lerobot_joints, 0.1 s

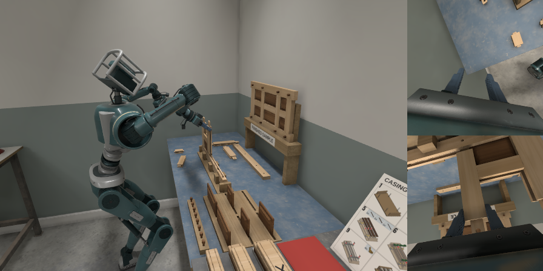R joints 122 15 -119 111 62 -79 -65, 528 -71 257, 75 -21 -62, 26 97 -1, 45. L joints 85 86 -61 123 83 -94 -21, 407 399 288, 41 11 -90, -74 -55 -40, 50. Torso joints 330. Base. Camera -124 -1293 692, 43 84 -33, 89 -46 -3
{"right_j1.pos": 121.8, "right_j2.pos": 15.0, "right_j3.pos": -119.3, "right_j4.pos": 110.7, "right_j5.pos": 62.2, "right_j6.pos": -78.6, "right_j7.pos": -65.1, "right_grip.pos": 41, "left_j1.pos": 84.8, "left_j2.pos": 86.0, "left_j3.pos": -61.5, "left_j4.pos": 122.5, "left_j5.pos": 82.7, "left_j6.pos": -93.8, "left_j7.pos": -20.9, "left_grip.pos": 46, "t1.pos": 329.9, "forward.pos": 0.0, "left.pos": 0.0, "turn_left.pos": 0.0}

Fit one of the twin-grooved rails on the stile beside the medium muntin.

{"right_j1.pos": 120.2, "right_j2.pos": 14.4, "right_j3.pos": -120.3, "right_j4.pos": 110.9, "right_j5.pos": 60.3, "right_j6.pos": -78.5, "right_j7.pos": -63.3, "right_grip.pos": 32, "left_j1.pos": 84.8, "left_j2.pos": 86.0, "left_j3.pos": -61.5, "left_j4.pos": 122.5, "left_j5.pos": 82.7, "left_j6.pos": -93.8, "left_j7.pos": -20.9, "left_grip.pos": 46, "t1.pos": 329.9, "forward.pos": 0.2, "left.pos": 0.0, "turn_left.pos": 0.0}
